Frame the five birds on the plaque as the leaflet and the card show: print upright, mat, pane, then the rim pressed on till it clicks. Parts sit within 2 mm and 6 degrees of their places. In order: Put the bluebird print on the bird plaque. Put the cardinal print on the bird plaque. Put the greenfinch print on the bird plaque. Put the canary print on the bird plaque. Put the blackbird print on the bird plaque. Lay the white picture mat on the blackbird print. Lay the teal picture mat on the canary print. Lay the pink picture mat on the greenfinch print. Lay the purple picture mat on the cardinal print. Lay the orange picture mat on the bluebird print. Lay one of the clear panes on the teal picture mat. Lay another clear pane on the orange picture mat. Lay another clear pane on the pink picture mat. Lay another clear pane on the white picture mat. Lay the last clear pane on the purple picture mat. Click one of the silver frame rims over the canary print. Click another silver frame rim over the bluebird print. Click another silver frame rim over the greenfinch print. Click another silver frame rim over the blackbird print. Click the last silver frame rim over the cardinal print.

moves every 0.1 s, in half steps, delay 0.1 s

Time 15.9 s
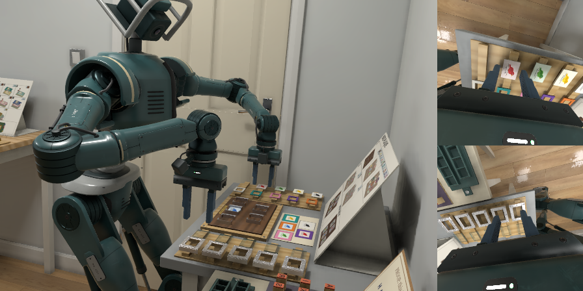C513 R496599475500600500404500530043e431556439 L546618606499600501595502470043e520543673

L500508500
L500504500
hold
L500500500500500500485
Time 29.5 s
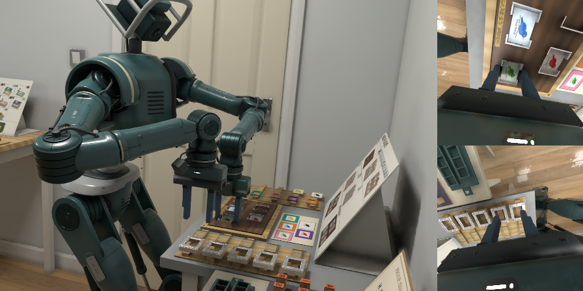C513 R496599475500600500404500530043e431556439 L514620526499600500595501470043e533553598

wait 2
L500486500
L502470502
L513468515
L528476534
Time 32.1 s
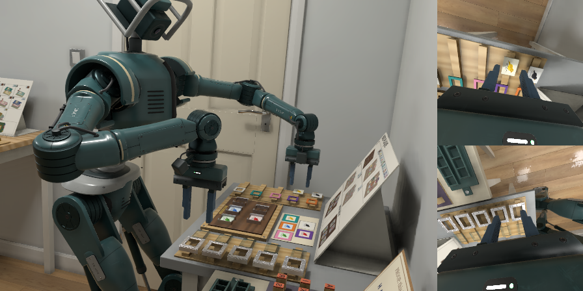C513 R496599475500600500404500530043e431556439 L577614598499600500595501470043e532543656

L500510500
L500518498
L500522498
L500522500502500500500
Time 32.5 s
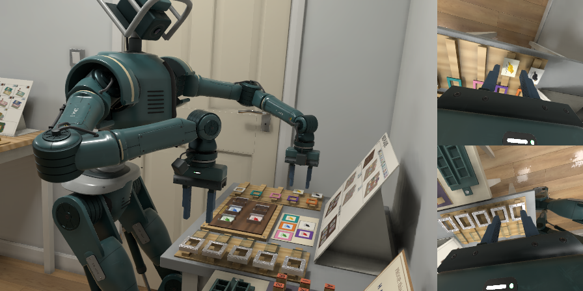C513 R496599475500600500404500530043e431556439 L577615598499600500595501470043e532543655

L500518500
L500514500
L500508500
hold
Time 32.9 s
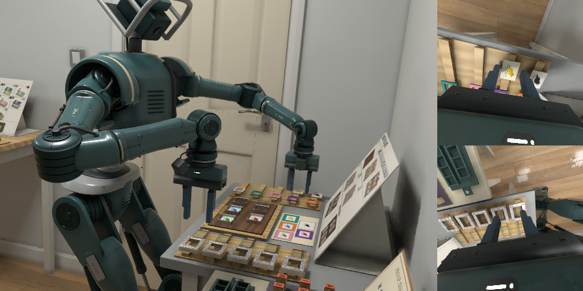C513 R496599475500600500404500530043e431556439 L577619598499600501595501470043e532545654

L500502500
L500502500500500500485
L500500500
hold
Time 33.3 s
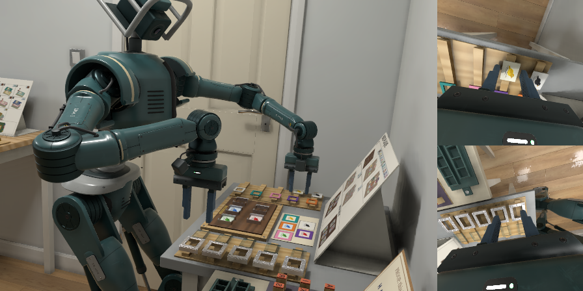C513 R496599475500600500404500530043e431556439 L577620598500600501595501470042e532545654

hold
hold
L500500500500500500494
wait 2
L500486500
L498472498
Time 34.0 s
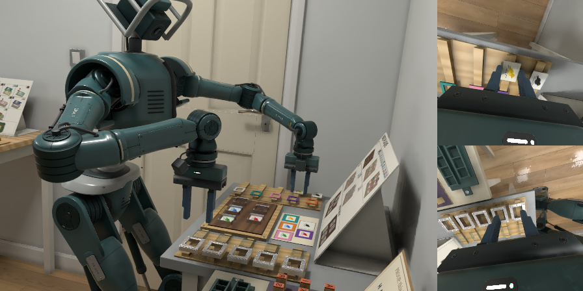C513 R496599475500600500404500530043e431556439 L577620598500600501595501470033e532545654

L485468491
L469474480
L446484463
L427490451
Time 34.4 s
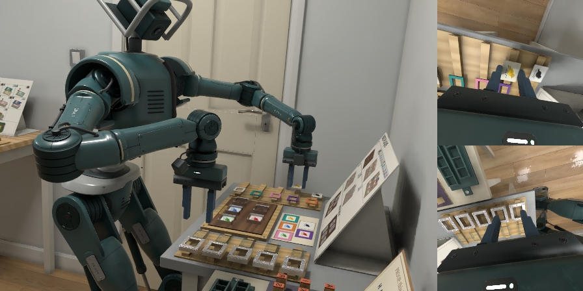C513 R496599475500600500404500530043e431556439 L574614596500600501595501470033e532543655

L418496445
L416498443
L416500443
L418500445498500500500
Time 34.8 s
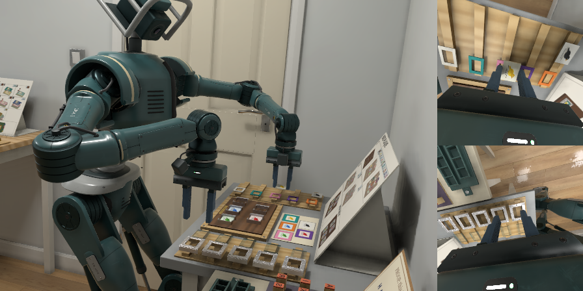C513 R496599475500600500404500530043e431556439 L557613585500600501595501470033e532543654

L418502445e512504467
L418504445e513504461
L416506445
L418510447
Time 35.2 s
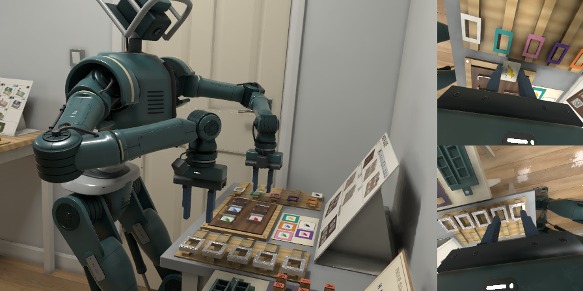C513 R496599475500600500404500530043e431556439 L540613573500600501595500470033e535544647

L437510458
L456510471
L479506485
hold
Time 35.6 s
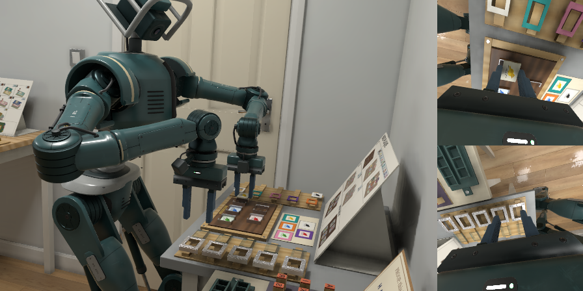C513 R496599475500600500404500530043e431556439 L526615564500600501595501470033e537547637

L498500500
hold
hold
L500504500
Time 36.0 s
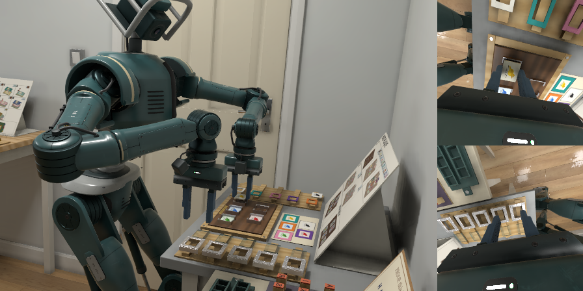C513 R496599475500600500404500530043e431556439 L525616564500600501595501470033e537548637

L500510498498500500500
L500512498
L500512500
L500512500
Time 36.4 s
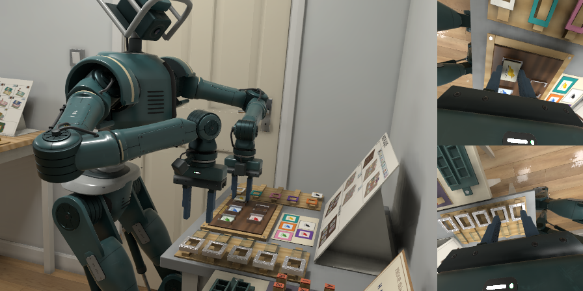C513 R496599475500600500404500530043e431556439 L525617564499600500595501470033e537549637

L500512500
L500510500
L500508500
hold
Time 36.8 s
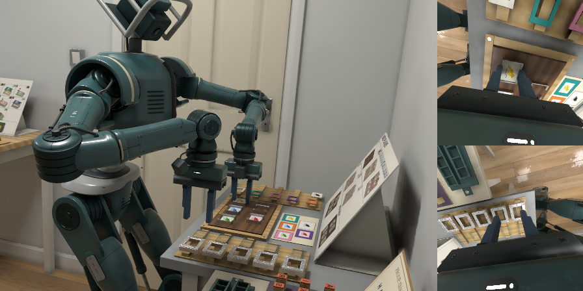C513 R496599475500600500404500530043e431556439 L525620564499600500595501470033e536550637

L500502500
hold
hold
L500502500500500500510
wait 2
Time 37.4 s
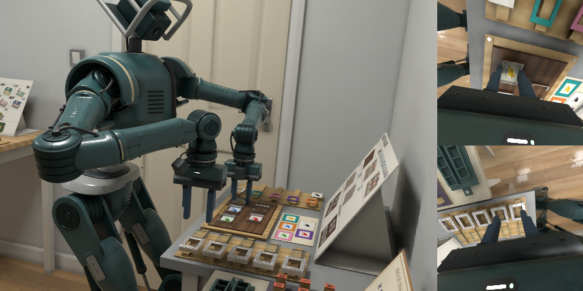C513 R496599475500600500404500530043e431556439 L525620564500600500595500470034e536550637

hold
hold
hold
L498486500
L500472502
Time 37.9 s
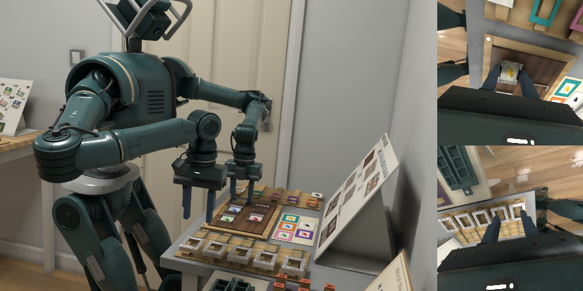C513 R496599475500600500404500530043e431556439 L525620564499600500595501470043e536550637

L521468509
L541474517
L572482529
L593490540
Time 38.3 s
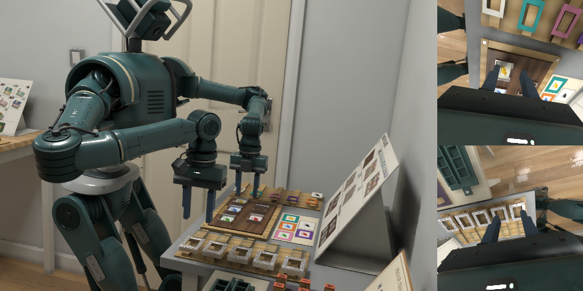C513 R496599475500600500404500530043e431556439 L531614566499600500595501470043e536547639

L605496545
L607498545
L605500543
L605500543502500500500
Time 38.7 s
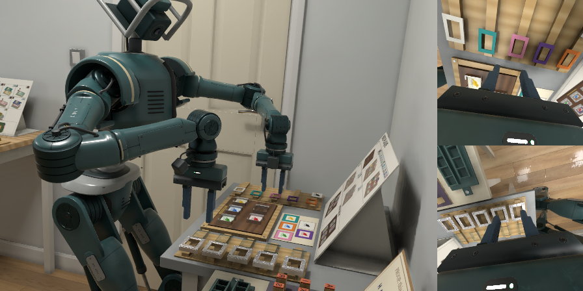C513 R496599475500600500404500530043e431556439 L553613575499600500595501470043e535545647

L605502545
L605502545
L605502543500500500500
L601504542
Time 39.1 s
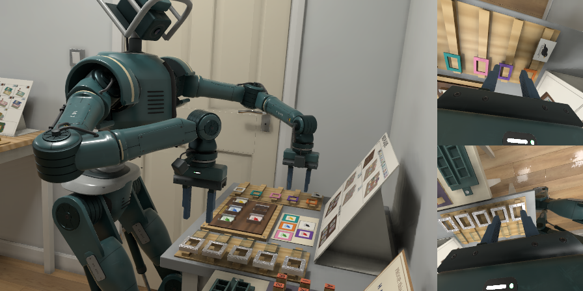C513 R496599475500600500404500530043e431556439 L576613585499600500595501470043e535544647

L580504533
L556504522
L527502510
L508502503
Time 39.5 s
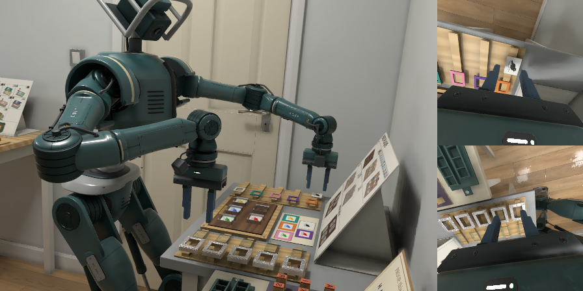C513 R496599475500600500404500530043e431556439 L591614591499600500595501470043e536545641

hold
hold
L502508498
L502518498
L502522500
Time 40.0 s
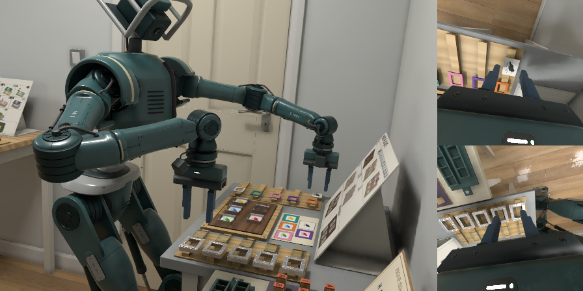C513 R496599475500600500404500530043e431556439 L591614591499600500595501470043e537545640

L500520500
L500518498
L500514498
L500508500
